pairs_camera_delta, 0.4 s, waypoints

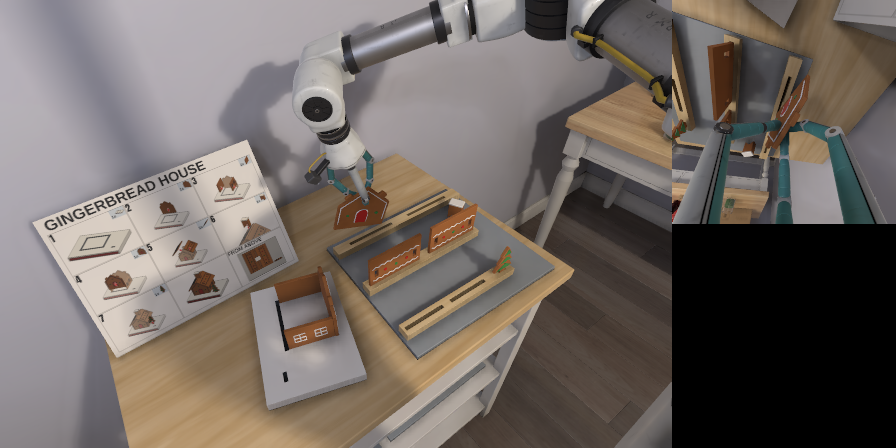R 59 -57 842, 30 50 81, -33 -74 58, 0, tips 0 -10 197, 2 3 198, -4 3 197. Base. Camera 691, -9 -72 -68

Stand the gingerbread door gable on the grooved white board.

position x=-64 y=+17 z=-70 rotation rx=+2.5 ry=+2.5 rz=+29.6 grip=+60 thumb thumb_x=+0 thumb_y=+34 thumb_z=-16 index index_x=-41 index_y=-25 index_z=-29 middle middle_x=+40 middle_y=-24 middle_z=-27 | base forward=+0 left=+0 turn_left=+0.0
